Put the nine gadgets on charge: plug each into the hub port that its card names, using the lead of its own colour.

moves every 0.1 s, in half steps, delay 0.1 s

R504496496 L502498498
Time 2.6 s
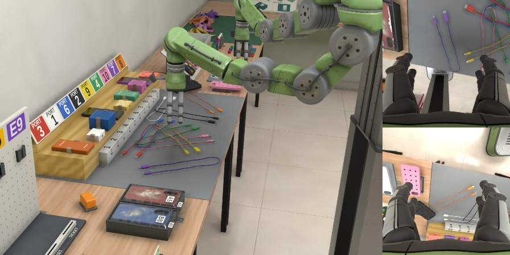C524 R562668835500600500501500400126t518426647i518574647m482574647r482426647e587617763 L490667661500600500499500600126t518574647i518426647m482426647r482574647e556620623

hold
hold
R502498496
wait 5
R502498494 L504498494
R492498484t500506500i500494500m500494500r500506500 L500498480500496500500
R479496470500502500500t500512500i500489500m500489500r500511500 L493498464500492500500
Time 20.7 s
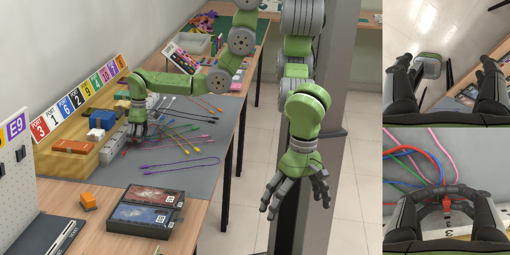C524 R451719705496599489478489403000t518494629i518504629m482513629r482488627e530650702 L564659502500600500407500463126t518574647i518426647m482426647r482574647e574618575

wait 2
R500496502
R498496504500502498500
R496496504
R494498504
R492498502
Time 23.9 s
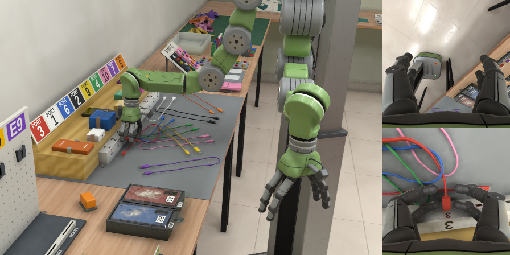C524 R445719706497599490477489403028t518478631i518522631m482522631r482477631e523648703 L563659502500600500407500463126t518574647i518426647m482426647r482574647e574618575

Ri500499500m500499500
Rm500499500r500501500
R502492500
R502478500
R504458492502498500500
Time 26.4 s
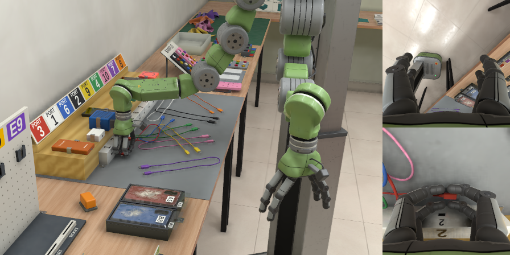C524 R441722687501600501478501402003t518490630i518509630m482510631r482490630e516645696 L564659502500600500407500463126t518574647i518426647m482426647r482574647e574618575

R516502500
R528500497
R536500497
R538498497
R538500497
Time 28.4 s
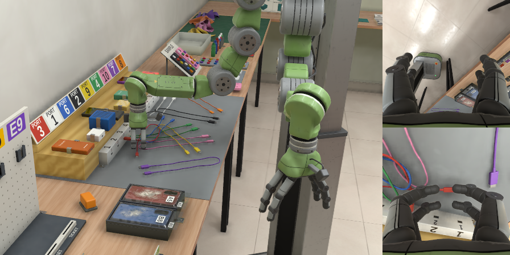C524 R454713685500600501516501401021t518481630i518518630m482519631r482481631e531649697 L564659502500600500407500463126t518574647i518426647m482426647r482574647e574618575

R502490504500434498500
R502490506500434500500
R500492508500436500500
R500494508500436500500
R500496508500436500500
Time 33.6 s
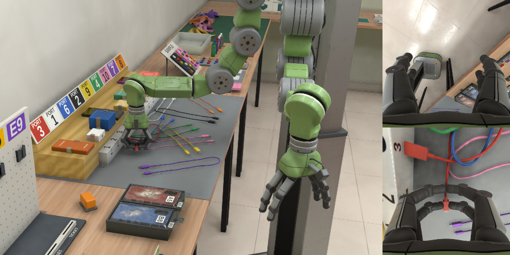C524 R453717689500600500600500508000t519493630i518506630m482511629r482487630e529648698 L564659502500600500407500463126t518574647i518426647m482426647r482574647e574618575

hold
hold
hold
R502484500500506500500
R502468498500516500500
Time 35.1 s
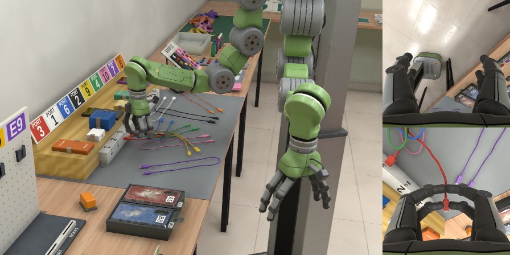C524 R456694666500600500558500419000t519493630i518506630m482511629r482487630e527646692 L564659502500600500407500463126t518574647i518426647m482426647r482574647e574618575

R491498438500568500500
R485506436500570500500
R473514437498570500500
R459520441498568500500
R439524453498558500500
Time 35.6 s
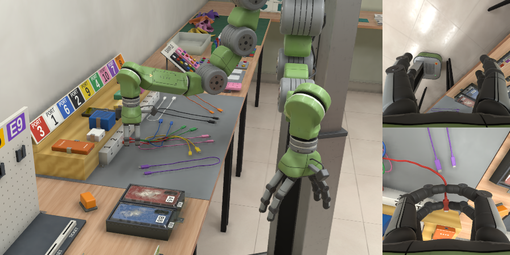C524 R451696650500600500506500400000t519493630i518506630m482511630r482487630e521644686 L564659502500600500407500463126t518574647i518426647m482426647r482574647e574618575

R423522468498546502500
R422516488498526502500
R432508502
R452504509
R468500509
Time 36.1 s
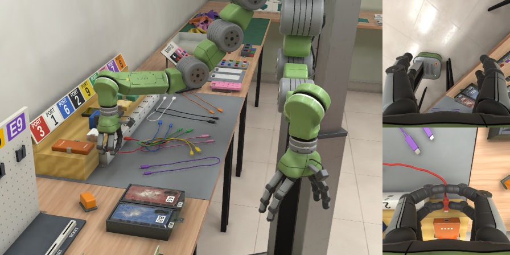C524 R433700645501600500479500402000t519493630i518506630m482511630r482487630e504635678 L564659502500600500407500463126t518574647i518426647m482426647r482574647e574618575

R486500506
hold
R502500504
hold
hold
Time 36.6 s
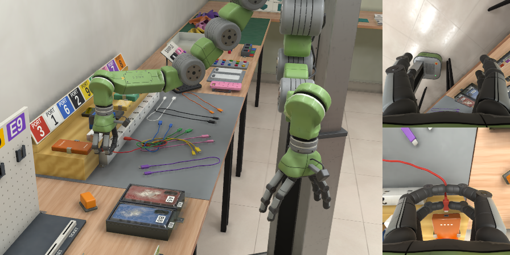C524 R430701645500600499479499402000t519493630i518506630m482511630r482487630e501633678 L564659502500600500407500463126t518574647i518426647m482426647r482574647e574618575

hold
hold
hold
hold
hold
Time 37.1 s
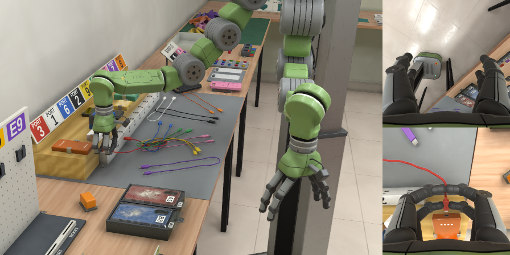C524 R430701646500600499479499402000t519493630i518506630m482511630r482487630e501633678 L564659502500600500407500463126t518574647i518426647m482426647r482574647e574618575

hold
hold
hold
hold
R494500504
R486500504500502500500
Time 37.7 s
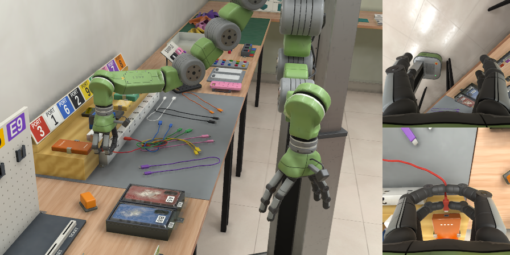C524 R430701645500600499479499402000t519493630i518506630m482511630r482487630e501633678 L564659502500600500407500463126t518574647i518426647m482426647r482574647e574618575

R486500504
R488498504
R492498504
R492498504
R492498504i500470473
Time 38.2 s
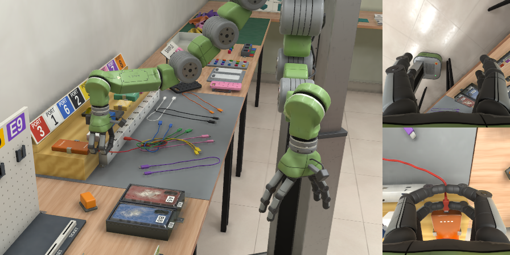C524 R427701646500600499479499402000t519493630i518506630m482511630r482487630e498631677 L564659502500600500407500463126t518574647i518426647m482426647r482574647e574618575

R488498506
R484498506
R482498506
R480498506
R480498506
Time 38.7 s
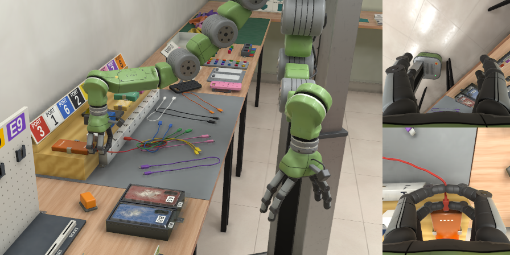C524 R425701646500600500479500402000t519493630i518505630m482511630r482487630e495628677 L564659502500600500407500463126t518574647i518426647m482426647r482574647e574618575

hold
hold
R488496506
R494496504
Rm500471476
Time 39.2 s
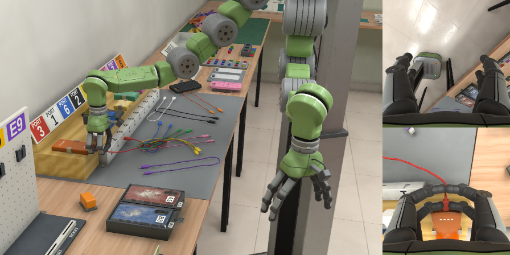C524 R425701647500600499479499402000t519493630i518506630m482511630r482487630e494628677 L565659502500600500407500463126t518574647i518426647m482426647r482574647e574618575

hold
hold
Rm500472477r500530476
Rt499513488i500478482m500478484r500523483
R494498504t499499496i500497495m500494495r500508495
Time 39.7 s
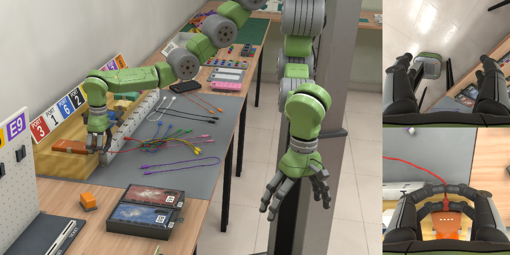C524 R425701647500600500479500402000t519493630i518505630m482511630r482487630e495628677 L564659502500600500407500463126t518574647i518426647m482426647r482574647e574618575

Rt500489500i500512500m500506500r500495500
Rt500488501i500515501m500509501r500493501
Rt500489502i500515502m500510502r500492501
Rt500496501i500507501m500506501r500495501
Rm500501500r500499500
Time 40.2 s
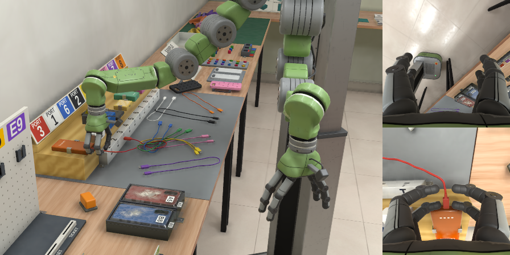C524 R424701647500600499478499402023t518480631i518520631m482520631r482480631e495628677 L563659502500600500407500463126t518574647i518426647m482426647r482574647e574618575

R506494502t500499500i500501500m500501500r500499500
R510484502r500499500
R516472500i500501500
R534466497
R556466493
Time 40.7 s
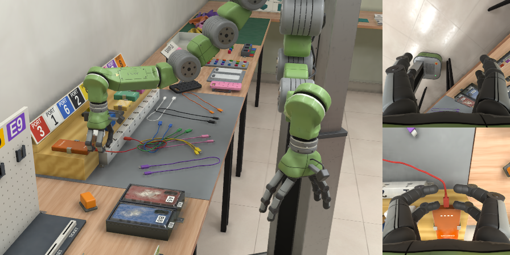C524 R426697646500600499479499402025t518479631i518521631m482521631r482479631e497630677 L564659502500600500407500463126t518574647i518426647m482426647r482574647e574618575

R582472494500502500500
R598476502500508500500
R599484532500516498500
R586490564500522498500
R568498590500528498500
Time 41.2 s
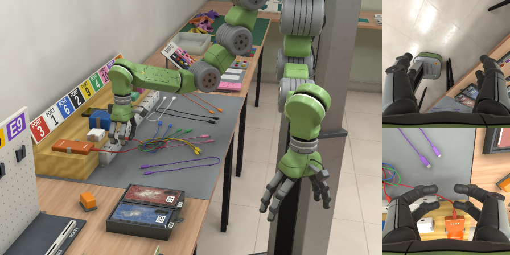C524 R447691649499600499471499404025t518479631i518521631m482521631r482479631e514641682 L564659502500600500407500463126t518574647i518426647m482426647r482574647e574618575

R552502605500532498500
R541502609500536498500
R537502611502540498500
R533502613502542498500
R531502615502544498500
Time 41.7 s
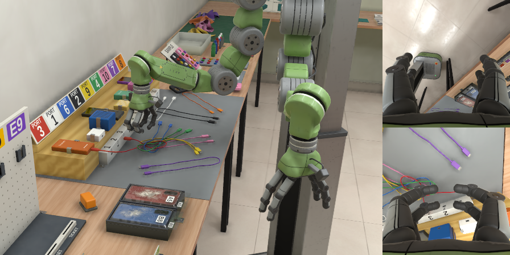C524 R460691675499600499444498417025t518479631i518521631m482521631r482479631e531648694 L564659502500600500407500463126t518574647i518426647m482426647r482574647e574618575

R529500615502546498500
R527502615502546498500
R525504615502546498500
R523504617502546498500
R523506615502546500500
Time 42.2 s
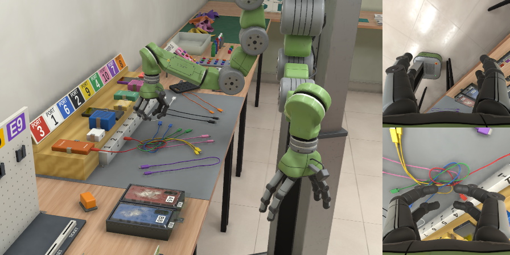C524 R466691704499600499416499446025t518479631i518521631m482521631r482479631e540649700 L564659502500600500407500463126t518574647i518426647m482426647r482574647e574618575

R521510616502544500500
R519514616502542498500
R515518616502540498500
R509526614502538500500
R505534612502536500500
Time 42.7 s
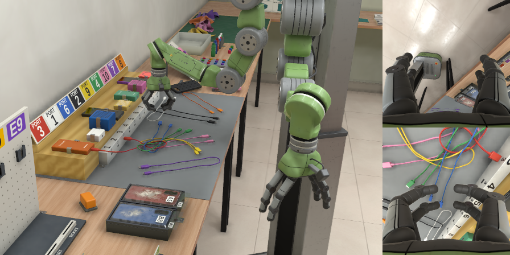C524 R471695733500600499402500481025t518479631i518521631m482521631r482479631e540650704 L564659502500600500407500463126t518574647i518426647m482426647r482574647e574618575

R502546600502530500500
R502558584502526500500
R501562558502518500500
R501558536502512500500
R500546518
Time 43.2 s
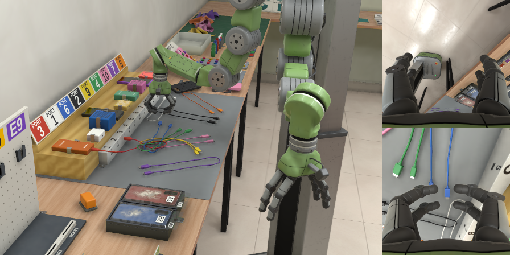C524 R471709754500600499400501504025t518479631i518521631m482521631r482479631e534650711 L564659502500600500407500463126t518574647i518426647m482426647r482574647e574618575

R502532508
R502518502
hold
hold
hold
R500512502500502502500
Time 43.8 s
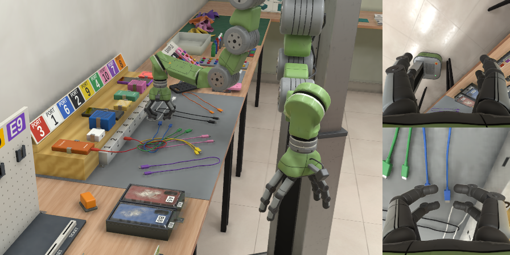C524 R471714755500600500400500505025t518479631i518521631m482521631r482479631e534650711 L564659502500600500407500463126t518574647i518426647m482426647r482574647e574618575

R496526502
R498532502
R500530502502500500500
R502528500
R502522500
